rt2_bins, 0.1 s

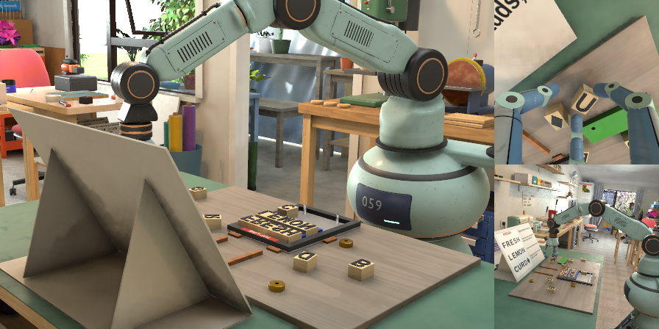R 613 -191 45, 0 0 -100, -91 -41 0, 52, tips 0 -34 147, 29 17 147, -29 17 147. Base. Camera 1264 735 412, -69 -68 -23, -70 71 2

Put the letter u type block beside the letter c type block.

0 128 128 126 128 128 128 180 128 130 128 126 127 128 130 127 128 128 128 128
